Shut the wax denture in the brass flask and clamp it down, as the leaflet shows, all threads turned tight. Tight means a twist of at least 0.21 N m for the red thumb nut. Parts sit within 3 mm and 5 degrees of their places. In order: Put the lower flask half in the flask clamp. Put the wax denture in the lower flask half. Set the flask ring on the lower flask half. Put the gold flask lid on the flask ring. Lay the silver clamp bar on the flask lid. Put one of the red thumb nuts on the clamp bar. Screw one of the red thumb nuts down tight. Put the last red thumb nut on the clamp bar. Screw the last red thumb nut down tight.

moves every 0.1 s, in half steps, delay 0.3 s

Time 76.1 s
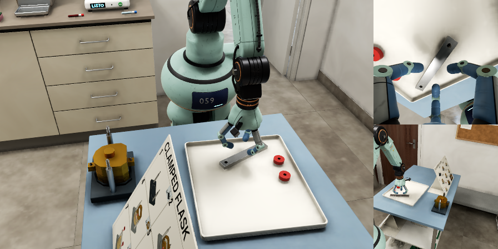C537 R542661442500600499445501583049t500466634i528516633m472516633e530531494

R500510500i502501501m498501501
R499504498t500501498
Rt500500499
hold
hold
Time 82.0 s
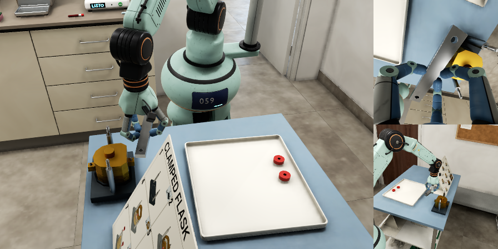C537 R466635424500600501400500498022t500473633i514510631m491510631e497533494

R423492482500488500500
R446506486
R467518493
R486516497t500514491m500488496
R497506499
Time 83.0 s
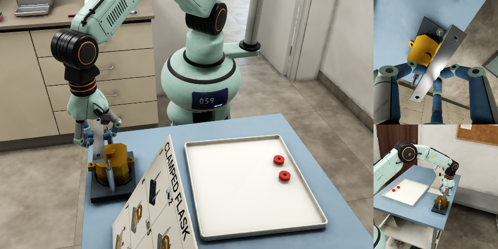C537 R442635418500600500402500481022t500473633i514510631m491510631e484544488

R512498504497500499500
R512498504496502500500
R510496505
R510496505497500499500
R512498504497500499500
R510498505
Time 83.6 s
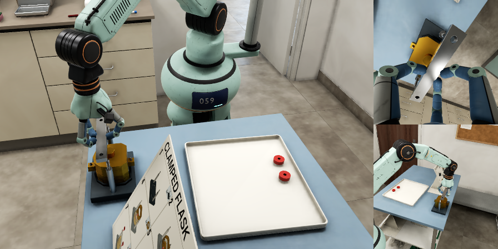C537 R444635419500600497402499482022t500473633i514510631m491510631e486541490

R507500502498502501500
R503504501
R500508500
R500508500
R500506500
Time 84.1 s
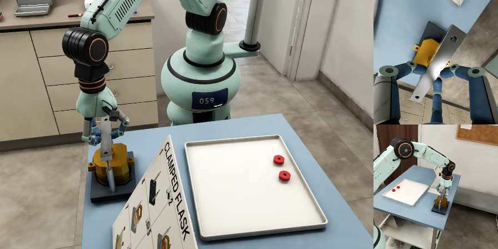C537 R447636419500600496402499483022t500473633i514510631m491510631e487540491

R501506502
R501506502
R500504500
hold
hold
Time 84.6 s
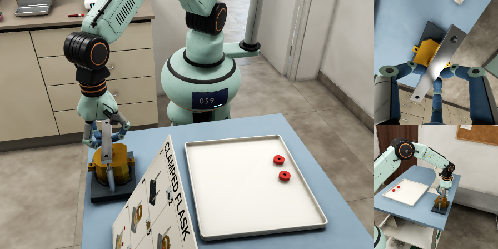C537 R446638419500600496402499483023t500473633i514510631m491510631e487540490

hold
R501504502
R501512502
R500518500
R500518500
R502516499
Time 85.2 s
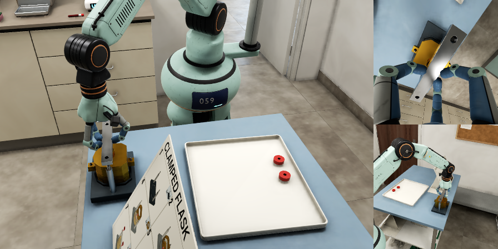C537 R446640419500600496402499483023t500473633i514510631m491510631e487541490

R502512499
R500508500
R500504500
R501500502
hold
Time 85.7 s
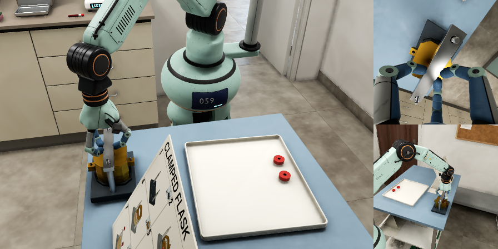C537 R447645419500600496402499483023t500473633i514510631m491510632e486543488

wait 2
R500502500t500508496i500497499m501496498
R500504500t500499500i499500500m501500500
Rt500498503i502501500m498501500
R500498500t500496506i504502500m496502500
R500478500
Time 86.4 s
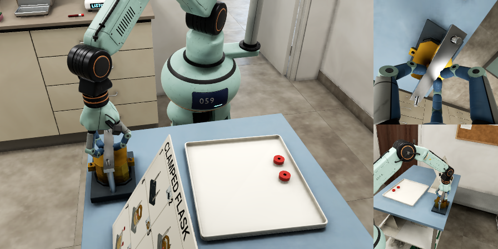C537 R447645419500600496402499483024t500471633i514510631m491510631e486543488

R506460500498498501500
R534466500496492501500t500501498i507503501m493503501
R566484500493486505500t500502494i507503502m488504501
R583498499483470511500t500503495m489503501
R586508502474456516500t500501497i504501501
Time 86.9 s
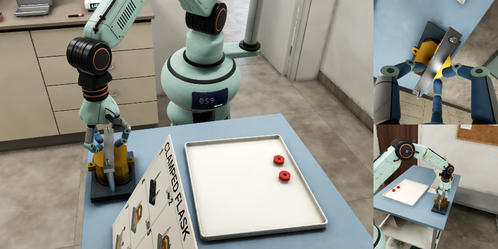C537 R450640419499600494402498480033t500468638i519513631m486513632e488539491

R582512503472450521500m496500500
R578512503472448523500
R575514501476444522500
R574516502483442522500
R573516500493440520500
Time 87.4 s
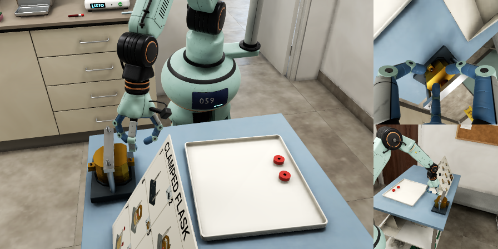C537 R471641419490595471418475448043t500470633i526515632m474515632e503527500

R572514498499440520500
R572514498503438520500
R568514500505440519500
R568514500503438520500
R566514499503440520500
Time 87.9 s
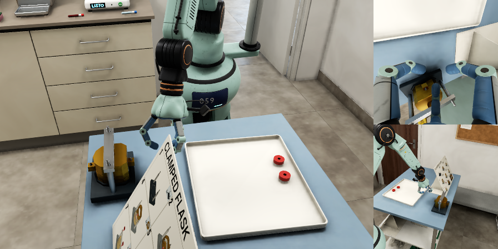C537 R491645419492591459465459416043t500470633i526515632m474515632e510525502

R568514498503440520500
R568516498501438521500
R568516498501438521500
R568514498501440521500
R570512497501440519500
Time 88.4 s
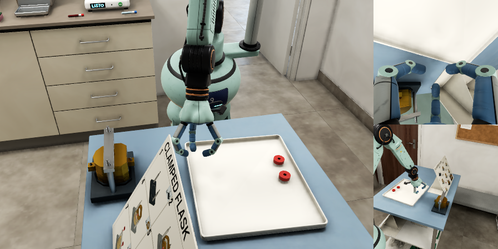C537 R510649419498591458525460412043t500470633i526515632m474515632e516526500

R570514499501440519500
R572516498501440521500
R574518498505438519500
R574516498513440518500
R573516496522444517500
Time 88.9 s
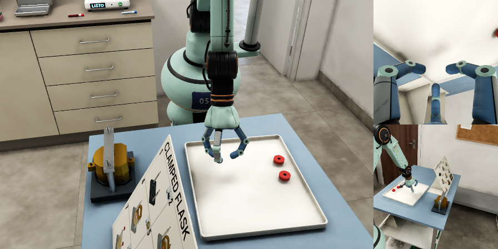C537 R529654419503591459576471441043t500470633i526515632m474515632e523528497

R573516494528446517500
R574518493534448515500
R577520494535450513500
R578522496531456509500
R571522496522470507500
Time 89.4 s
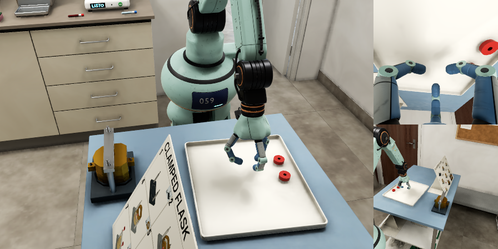C537 R549658419504598482599494486043t500470633i526515632m474515632e532536489

R566520499512484504500
R553520499
R536518499502500499500
R519512499
hold
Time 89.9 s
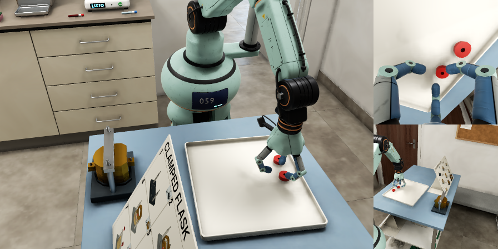C537 R568665419499600500599501510043t500470633i526515632m474515632e543548482

hold
hold
R498506501
R496514501
R496516501
R498516501
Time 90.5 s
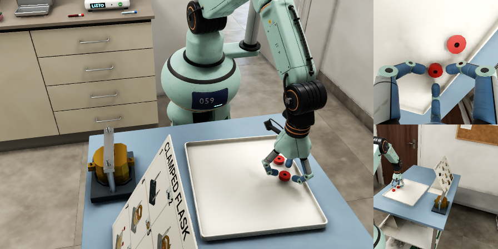C537 R570666419500600500600500510043t500470633i526515632m474515632e544550481

R500514500
R500510500
hold
hold
R500500500
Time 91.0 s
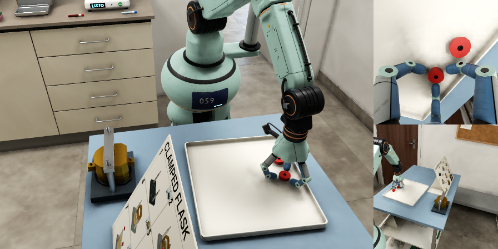C537 R569670419500600500600500510043t500470633i526515632m474515632e544552480

hold
Rt500506500i496498500m504498500
hold
Rt500505500i496498500m504498500
Rt500503500i496498500m504498500
Rt500503500i496498500m504498500
Ri496498500m504497500
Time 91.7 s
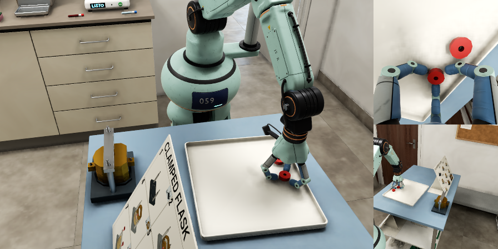C537 R569670419500600500600500510035t500476633i523513632m477513632e544552480

Rt500503500i496497500m504497500
Rt500500499i498499499m502499499
Rt500503497i494497496m505497496
Rt500506495i490495493m509495493
R500498500t500507496i490494494m510495494
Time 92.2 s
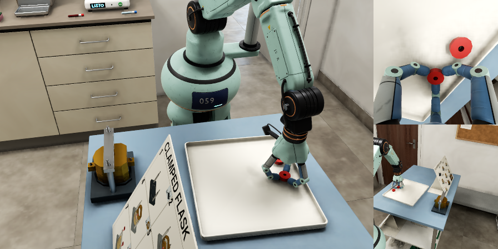C537 R569670419500600500600500510027t500479633i519511633m481511633e544552480

R496486500
R485472501
R464466505
R442466509500496500500
R421468513500490500500
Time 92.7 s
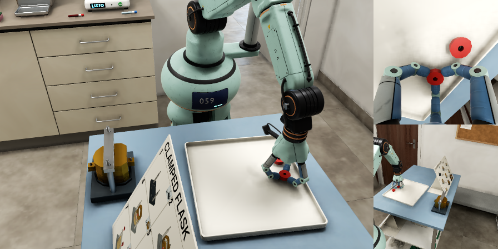C537 R569668419500600500599500510025t500479632i518510632m482510631e543549481

R407468514500486500500
R401468516500484500500
R399468517500484500500
R397470516500482500500
R399472515501480502500
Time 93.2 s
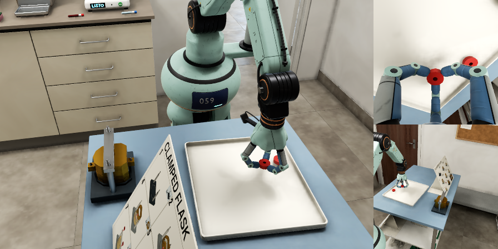C537 R546658422500600499598500519025t500479632i518510632m482510631e531539486

R399472515501478502500
R399472515503478501500
R397472516503478501500
R397474516500478500500
R397474516500478500500
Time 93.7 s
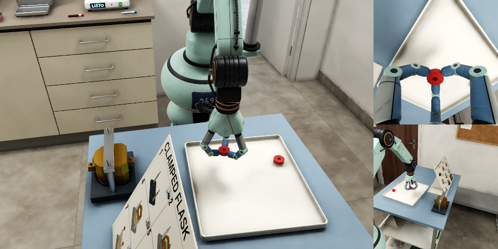C537 R518650426501600500593500538025t500479632i518510632m482510631e519532492

R397474516501478502500
R397474516501480502500
R397474516500480500500
R397474516500480500500
R397476516501482502500
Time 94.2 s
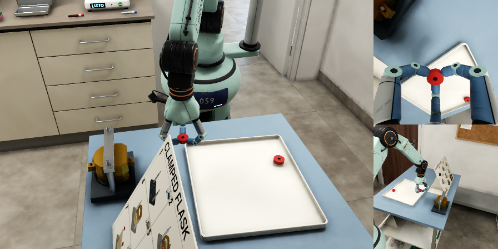C537 R492644429501600500584500554025t500479632i518510632m482510631e507528497

R399478515501486502500
R402480513500488500500
R413484514500492500500
R428490512
R448498509
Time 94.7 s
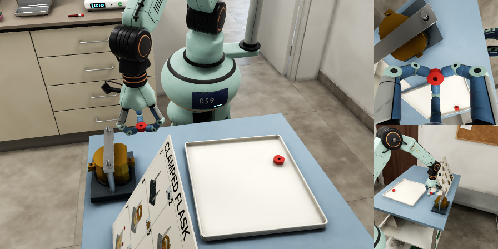C537 R464637433501600500574499567025t500479632i518510632m482510631e496529499

R465504505
R484506502i491495494m509494495
hold
hold
hold
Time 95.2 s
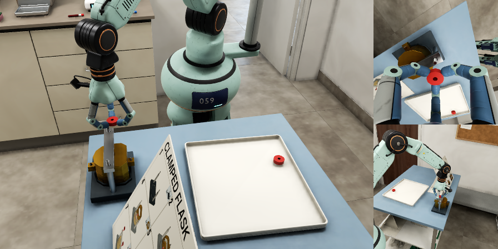C537 R449636436501600500572499569025t500479632i518510632m482510631e490531499

R498500501501500502500
R494500500501498504500
R490500502501498504500
R489500504501500504500
R489500504500500504500
